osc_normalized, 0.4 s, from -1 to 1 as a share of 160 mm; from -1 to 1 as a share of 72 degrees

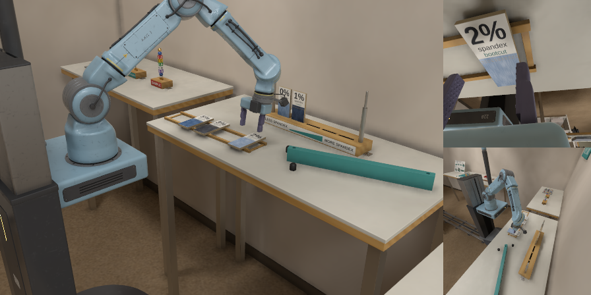R 534 -236 64, -14 2 -99, 6 -100 -3, 66. Base. Camera -458 -1183 616, 60 68 -41, 75 -66 0

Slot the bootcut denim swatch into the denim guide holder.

[-0.031, 0.001, -0.014, -0.026, 0.037, -0.006, -0.83, 0.000, 0.000, 0.000]
